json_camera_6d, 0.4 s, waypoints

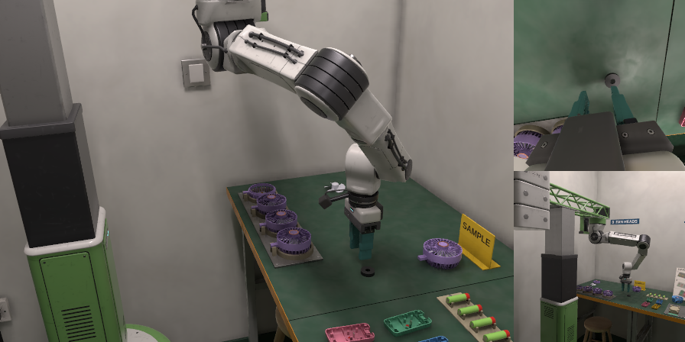R 248 186 1160, 4 93 38, 23 36 -91, 43. Base. Camera 672, -4 -93 -38
{"arm": {"position": [0.248, 0.186, 1.160], "rotation": [0.973, -0.123, 0.194, 0.225, 0.359, -0.906], "gripper": 0.043}, "base": [0.000, 0.000, 0.000]}

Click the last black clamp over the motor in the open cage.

{"arm": {"position": [0.263, 0.207, 1.140], "rotation": [0.973, -0.124, 0.194, 0.226, 0.356, -0.907], "gripper": 0.043}, "base": [0.000, 0.000, 0.000]}
